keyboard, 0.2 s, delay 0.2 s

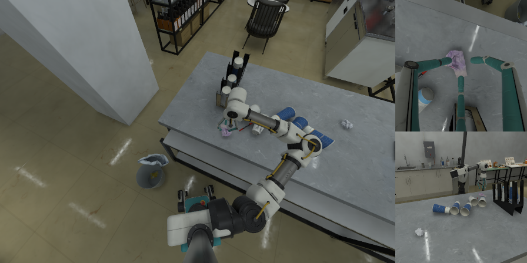R 180 770 414, -1 100 -1, -78 0 63, 48, tips 0 -30 200, 27 15 200, -26 15 200. Base. Head -9 63. Camera 1766, 0 89 45, 100 0 0

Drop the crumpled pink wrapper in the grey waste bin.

> d1 f1
